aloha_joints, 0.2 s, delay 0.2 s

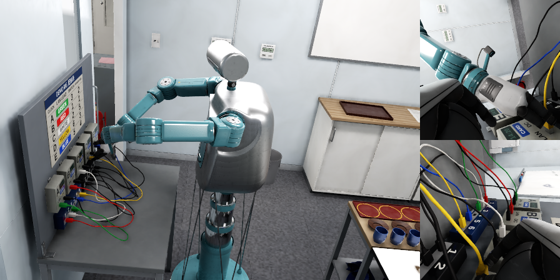R joints 83 20 -113 70 48 -8 -14, 631 -36 181, 72 -1 -70, 2 100 0, 3, tips 15 35 125, 16 60 125, 7 45 62. L joints 101 24 -122 82 10 12 19, 595 4 292, 75 -32 -58, 39 92 0, 14, tips 15 -27 124, 15 -67 126, 6 -44 74. Torso joints 419. Base. Camera 166 1502 1138, -4 -89 -46, -99 -1 10
[1.754, 0.417, -2.135, 1.424, 0.181, 0.201, 0.328, 0.14, 0.015, -0.027, 0.124, 0.015, -0.067, 0.126, 0.006, -0.044, 0.074, 1.453, 0.341, -1.973, 1.217, 0.842, -0.141, -0.251, 0.03, 0.015, 0.035, 0.125, 0.016, 0.060, 0.125, 0.007, 0.045, 0.062, 0.419, 0.000, 0.000, 0.000]

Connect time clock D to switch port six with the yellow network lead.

[1.753, 0.416, -2.136, 1.422, 0.181, 0.203, 0.328, 0.14, 0.015, -0.027, 0.124, 0.015, -0.067, 0.126, 0.006, -0.044, 0.073, 1.477, 0.323, -2.024, 1.192, 0.881, -0.102, -0.253, 0.00, 0.016, 0.046, 0.121, 0.017, 0.049, 0.121, 0.007, 0.045, 0.062, 0.419, 0.000, 0.000, 0.000]
